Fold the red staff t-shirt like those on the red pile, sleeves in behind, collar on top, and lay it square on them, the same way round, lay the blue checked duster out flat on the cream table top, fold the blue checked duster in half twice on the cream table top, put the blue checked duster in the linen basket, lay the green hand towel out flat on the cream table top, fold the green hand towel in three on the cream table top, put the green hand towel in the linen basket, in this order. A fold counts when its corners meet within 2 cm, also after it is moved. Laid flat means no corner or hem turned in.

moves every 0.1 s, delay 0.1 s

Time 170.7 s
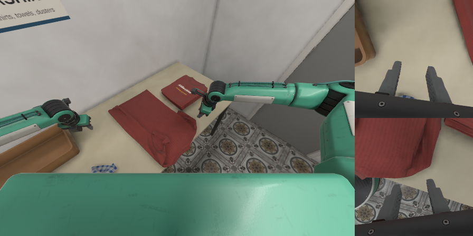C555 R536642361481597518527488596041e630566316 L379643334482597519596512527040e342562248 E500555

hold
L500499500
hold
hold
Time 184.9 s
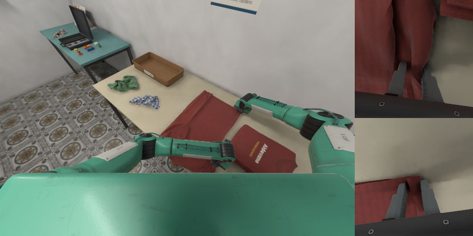C555 R626689400524593529576500435022e632590306 L559689300500600501575501434021e467627304 E500555

L499503498499500500497
R501501498499501499497
R500501498499501499500 L499503498499500499497
R500501498500500500497
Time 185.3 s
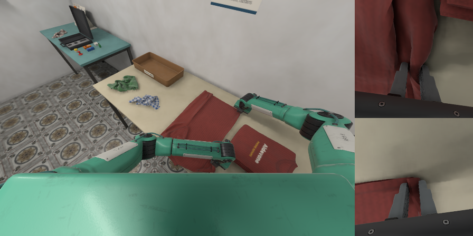C555 R626689401524593528575500434017e631590306 L559688300499600501575501434017e467627304 E500555

Re498499503 L500503498499500500497
R501501498500500500497
R501501498499500499500 L499503498500500500497
R500501498499500499497
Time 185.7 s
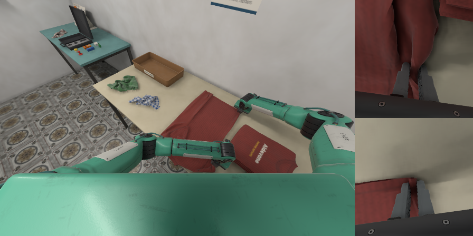C555 R626689400524593529575501434012e632590306 L559689300499600501575501434015e467627304 E500555

L499503498499500499497
R500501498500500500497
L499503498499499500497
hold
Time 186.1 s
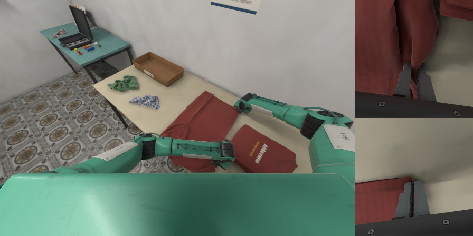C555 R626689400524593529576501434004e632590307 L559689300500600501575500434006e466627304 E500555

hold
hold
R500498498 L500499498
R500495498 L501494497
R500490499 L502487496
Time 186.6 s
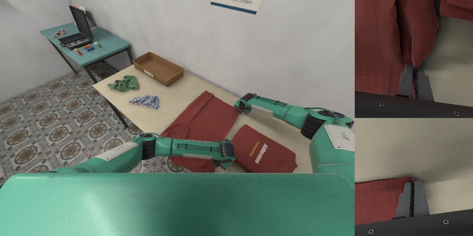C555 R626689400524593529576501434004e632589306 L559688300500600500576501435005e467627303 E500555

R499486499 L503481496e504493506
R497485499 L503479496
R498486500 L502480496
R499489500 L501485496
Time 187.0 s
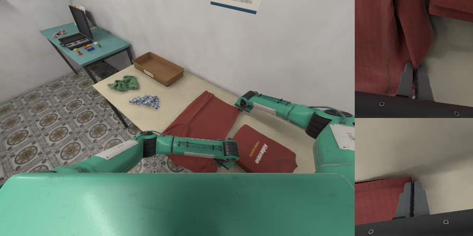C555 R626685400524593529576501435003e633587305 L560681298500600500576500435005e468625305 E500555

R499492499 L501489497
hold
hold
R499499499
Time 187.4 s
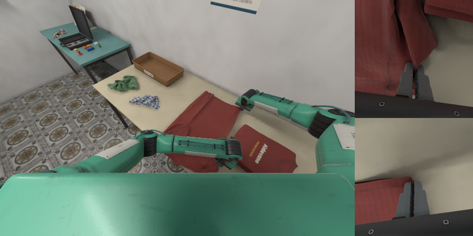C555 R626682400524593529576501434003e634586305 L561677297500600500576500435005e468624306 E500555

L499499499
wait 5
R496495501 L495495502
R492491504 L490491505
R489488508 L486487509
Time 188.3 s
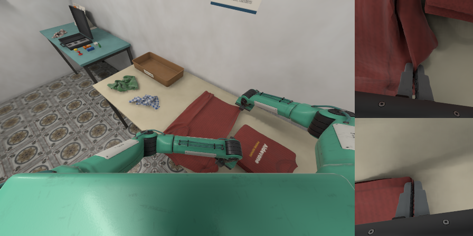C555 R626682400524593528576500434003e634585305 L561677298500600500576500435005e468624306 E500555

R487487509 L483484512
R485486510 L481484513
R484488511 L480487513
R484490511 L479490514
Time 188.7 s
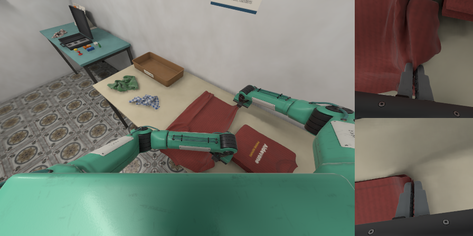C555 R620676405524593528576500434003e632584308 L554670303500600500576500435005e461623310 E500555

R484492511 L478491515
R483492512e484499515 L478493516
R482493513e482500516 L478495516
R482495512e482501514 L478496516
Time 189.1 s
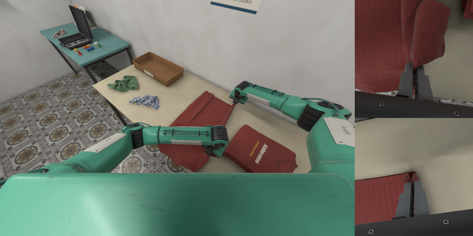C555 R614673410524593528576500435003e627584313 L545667310500600500576500435005e453621313 E500555

R482498511 L478499515
R483500511 L478503515e479494506
R483503511 L478506515
R484504511 L478507515
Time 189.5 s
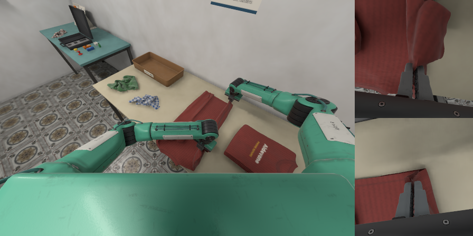C555 R606673416524593528576500434003e620584318 L536667317500600500576500435005e443619316 E500555

R484505511 L478508515
R484506510 L479510515
R485509509 L481512514
R487510508 L483513512
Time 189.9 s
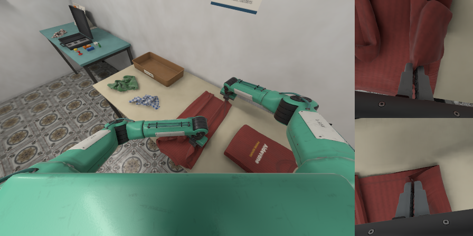C555 R600676421524593528576500434003e611587322 L527671324500600500576500435005e435619316 E500555

R489511507 L484513510
R491509505 L487511507
R493506502 L491508505
R496502500 L495504502
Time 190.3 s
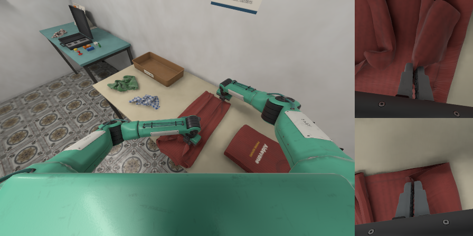C555 R595681424524593528576500434003e602591325 L521676328500600500576500435005e429619315 E500555

hold
hold
hold
R501502497 L496505501
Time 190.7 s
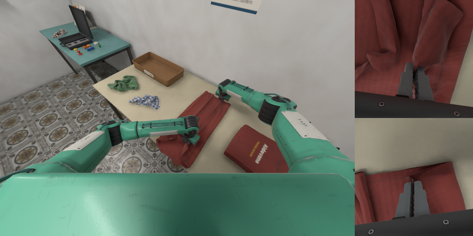C555 R595682425524593528576500434003e600592326 L520678329500600500576500435005e428619315 E500555

R503505496 L493510504
R503507496 L492512504
R503506496 L492511503
R501503496 L495507501
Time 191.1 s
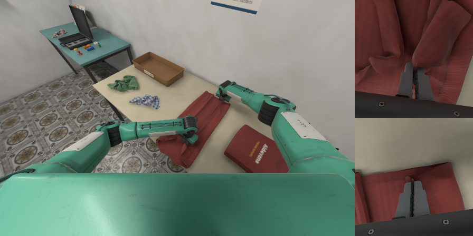C555 R596684424524593528575500434003e600593325 L518681331500600500576500435005e427620314 E500555

hold
hold
hold
R499498499500500500537 L499499500500500500531
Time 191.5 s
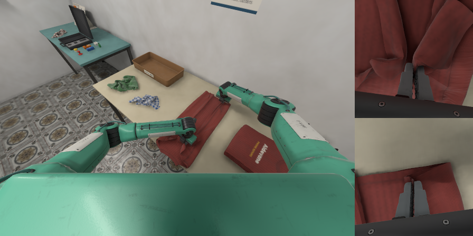C555 R596686423524593528576500434003e600594325 L517683331500600500576500435005e426621313 E500555

hold
hold
hold
hold
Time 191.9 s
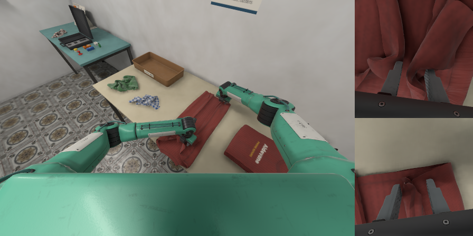C555 R596686424524593528576500434040e600594325 L517683331500600500576500435036e426620313 E500555

R500498498
hold
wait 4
R498498498
hold
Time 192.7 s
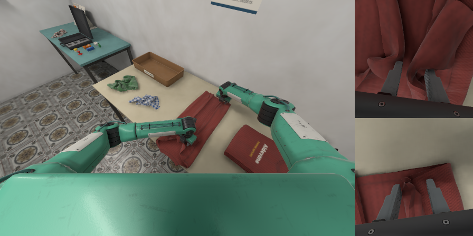C555 R597686424524593528576500434040e600594325 L517683331500600500576500435036e426620313 E500555

hold
hold
R497490497 L497488500
R495480496 L495476502
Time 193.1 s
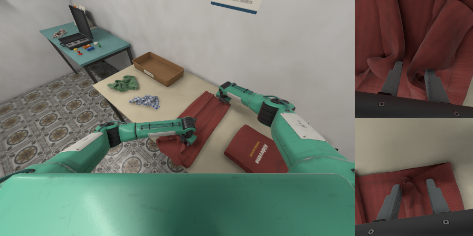C555 R596686423524593528576500434040e600594325 L517683331500600500576500435036e426620313 E500555

R494471494e516483500 L492466505e491485511
R494467490 L487462508
R497468482499498500500 L480464511500498500500
R501473474498496500500 L473470514501496499500
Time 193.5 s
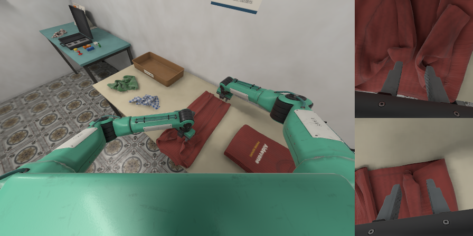C555 R594673420524593529576500435040e609587323 L512668334500600500576500435036e422615317 E500555

R505477467497495500500 L467477517501494499500
R507479461496494500500 L463480520501494499500
R508479459496494500500e535484477 L460482521501494499500
R508480459497494500500e531483479 L460483521501493498500
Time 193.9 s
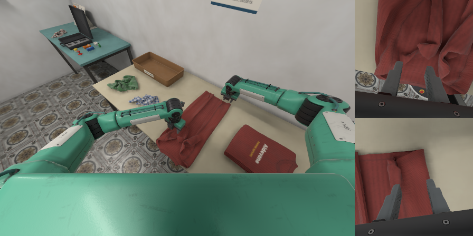C555 R597664406522594527581498441040e625580315 L498658343501600502581500441036e410609317 E500555

R508481459497494500500 L460483521501493498500
R509480459496494500500 L460483521501494499500
R509480459496493500500 L460483521501494499500
R509481459496493500500 L460483521501493499500e473483493
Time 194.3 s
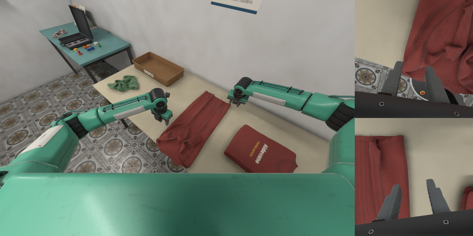C555 R601655389520595524586495449040e640573304 L481651352503600503586499449036e395604314 E500555

R508481459496494500500 L460483520501493499500
R508480459496494500500 L461483520501494499500
R508481461497494500500 L463483519501494499500
R507483465497495500500e516488475 L466485518501494499500
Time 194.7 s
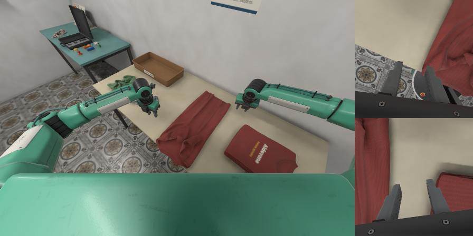C555 R605647372518596522590493458040e650568291 L464644361505600505591498458036e384597310 E500555

R506487472497496500500e510490483 L473488514501496499500
R504490480498497500500 L480492510501497500500
R502495489 L489495505501498500500
L496498501
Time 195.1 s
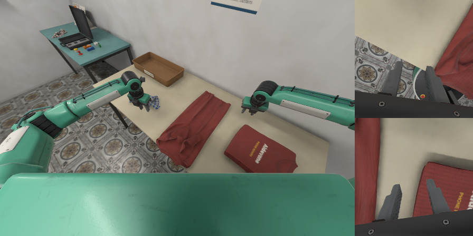C555 R607642362516597520593492463040e656564282 L454640367505600506593497464036e378593307 E500555

R500499499
hold
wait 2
R500499499 L500499498
hold
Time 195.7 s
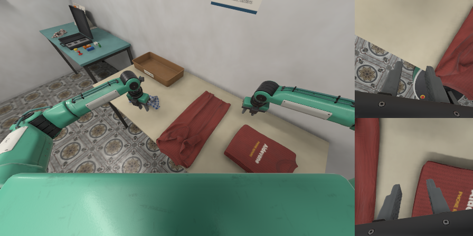C555 R607642361516597520593492463040e656564281 L454640368506600507593497464036e377593307 E500555

R500499500
hold
hold
hold
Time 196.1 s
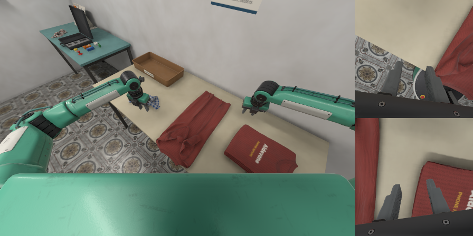C555 R607642362516597520593492463040e656564281 L454640367506600507593497464036e377593307 E500555

B502502497
B508507488
B516514475
B525521462
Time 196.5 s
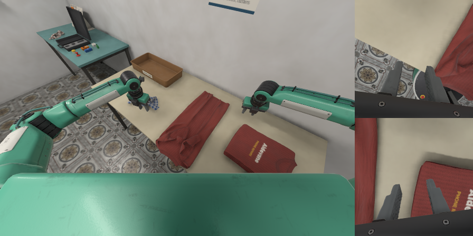C554 R607642362516597520593492463040e656564283 L453639368505600507593498464036e376593306 E500555

B533528451
B540533442
R499499499 B545536434
B549539428
